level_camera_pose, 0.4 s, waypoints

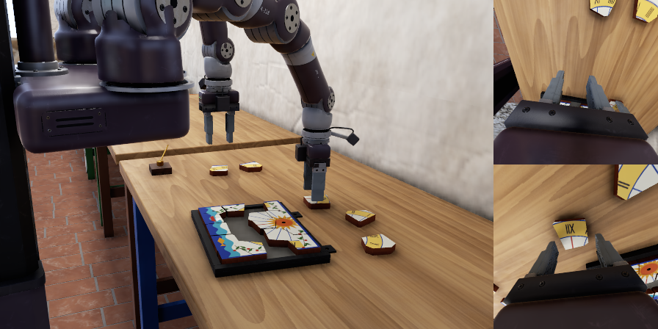R 167 390 1078, 0 100 -1, 10 -1 -99, 72. L -68 287 1183, 1 100 -1, 95 0 31, 44. Base. Camera 431, 0 29 96, 100 -1 0
R542598519500600499510499401072 L483572546501600499595500531044 B500500500

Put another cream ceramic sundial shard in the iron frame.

R542601520500600499511499401072 L483572546500600500595500531044
